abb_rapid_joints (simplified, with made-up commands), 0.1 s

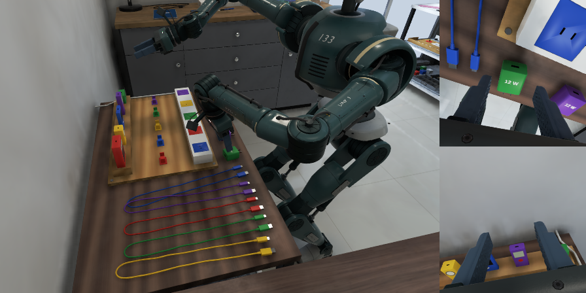R joints 120 46 -126 103 28 -46 -85, 657 -240 254, 94 0 -33, 0 -100 0, 53. L joints 77 29 -80 92 93 -98 -107, 432 96 58, -25 -5 -97, 18 -98 1, 53. Torso joints 287. Base. Camera 633 794 614, -20 -76 -62, -97 25 0
T_ROB_R: MoveAbsJ [120.0,46.1,-125.9,103.0,28.4,-45.6,-85.0], v10, fine, tool0;
T_ROB_R: g_MoveTo 52.8;
T_ROB_L: MoveAbsJ [77.5,28.9,-80.2,91.9,93.5,-98.0,-106.7], v10, fine, tool0;
T_ROB_L: g_MoveTo 52.5;
Set_torso [286.9];
Set_base [0.0,0.0,0.0];

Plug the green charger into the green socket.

T_ROB_R: MoveAbsJ [121.4,47.9,-125.7,104.4,32.6,-45.6,-88.8], v80, fine, tool0;
T_ROB_L: MoveAbsJ [77.7,28.9,-80.1,92.1,93.6,-98.2,-106.6], v10, fine, tool0;
Set_torso [285.1];
Set_base [-0.1,-0.1,0.0];
